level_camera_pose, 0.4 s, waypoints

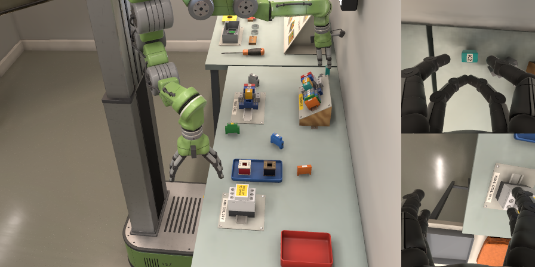R -81 996 1083, 0 100 0, 100 0 4, 126, tips 18 -74 147, 18 74 147, -18 74 147, -18 -74 147. L 456 1074 1820, 14 99 -2, -11 0 -99, 53, tips 18 34 146, 18 -35 146, -18 -4 146, -18 5 146. Base. Camera 1142, -4 62 79, 100 7 0
R480749521500600500600500504126t500500500i500500500m500500500r500500500 L614768705514599498489500401053t500500500i500500500m500500500r500500500 B500500500

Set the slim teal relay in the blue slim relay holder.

L614772705514599498489500401044t500494500i500506500m500499500r500500501
